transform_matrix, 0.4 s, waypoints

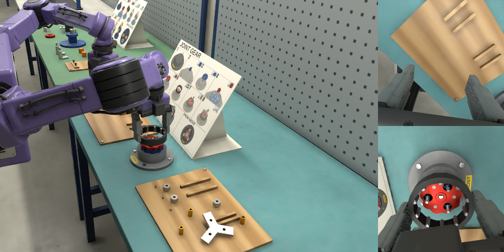R 472 -107 944, 0 0 -100, -98 -18 0, 91. L 403 173 992, 0 0 -100, 66 -76 0, 76. Base. Camera 134 -986 1490, 41 77 -48, 90 -44 6
right matrix: 0.176 -0.984 0.002 0.472 -0.984 -0.176 0.002 -0.107 -0.001 -0.002 -1.000 0.944; gripper: 0.091
left matrix: 0.755 0.656 -0.002 0.403 0.656 -0.755 0.000 0.173 -0.002 -0.002 -1.000 0.992; gripper: 0.076
base: 0.000 0.000 0.000

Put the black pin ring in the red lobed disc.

right matrix: 0.177 -0.984 0.005 0.472 -0.984 -0.177 0.002 -0.107 -0.001 -0.005 -1.000 0.934; gripper: 0.084
left matrix: 0.755 0.655 0.004 0.402 0.655 -0.755 0.003 0.173 0.005 0.001 -1.000 0.992
